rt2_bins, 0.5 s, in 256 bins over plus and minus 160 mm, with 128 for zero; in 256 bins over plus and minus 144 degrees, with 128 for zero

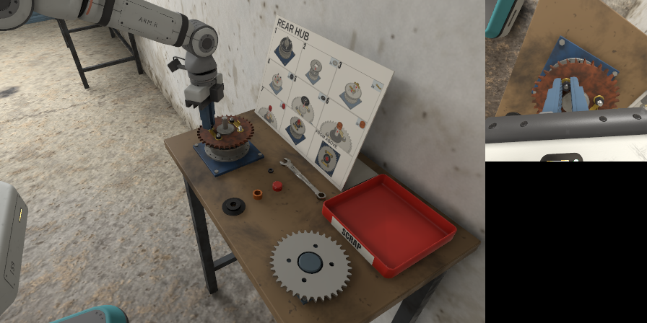R 667 153 99, 0 0 -100, 73 68 -1, 12. Base. Camera 498 -594 605, 25 72 -65, 93 -36 -4

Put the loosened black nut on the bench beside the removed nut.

0 128 128 130 128 128 129 235 128 128 128
